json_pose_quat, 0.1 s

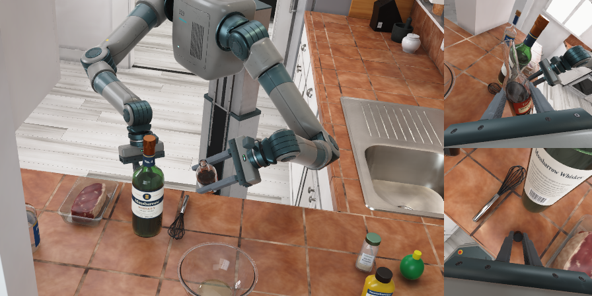R 523 338 24, 8 33 -94, 97 -23 0, 24. L 463 513 176, 56 -60 -58, -28 -79 54, 56. Camera 1198 1356 1005, -58 -61 -54, -76 64 10
{"right": {"position": [0.523, 0.338, 0.024], "rotation": [0.106, -0.773, -0.611, -0.134], "gripper": 0.024}, "left": {"position": [0.463, 0.513, 0.176], "rotation": [0.321, 0.888, -0.041, 0.328], "gripper": 0.056}}

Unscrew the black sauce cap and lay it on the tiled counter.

{"right": {"position": [0.523, 0.337, 0.021], "rotation": [0.106, -0.773, -0.611, -0.136], "gripper": 0.014}, "left": {"position": [0.478, 0.554, 0.176], "rotation": [0.344, 0.873, 0.056, 0.342], "gripper": 0.046}}
